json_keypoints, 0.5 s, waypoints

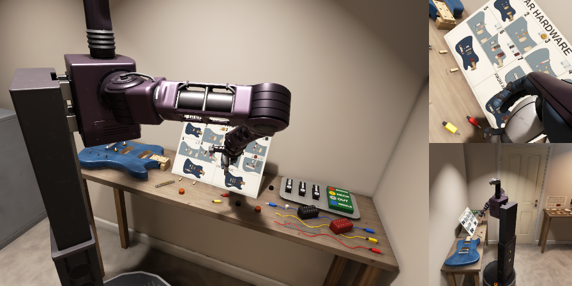R 411 -111 170, 0 0 -100, 50 87 0, 29, tips 13 19 104, 20 60 106, 5 60 105, -8 34 55, -18 32 50. Base. Camera -73 -720 657, 51 74 -44, 84 -54 7
{"arm": {"points": [411.3, -111.6, 289.9, 399.2, -132.4, 169.9, 423.4, -90.2, 170.0], "thumb": [12.8, 18.7, 104.3], "index": [19.9, 59.7, 105.6], "middle": [5.4, 60.3, 105.0], "ring": [-8.4, 34.0, 55.1], "little": [-18.2, 32.4, 49.6]}, "base": [0.0, 0.0, 0.000]}

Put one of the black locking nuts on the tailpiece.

{"arm": {"points": [469.2, -141.6, 265.8, 456.8, -161.9, 145.7, 482.5, -120.5, 145.9], "thumb": [12.9, 18.6, 104.3], "index": [19.8, 59.7, 105.6], "ring": [-8.4, 34.0, 54.6], "little": [-18.1, 32.4, 49.7]}}
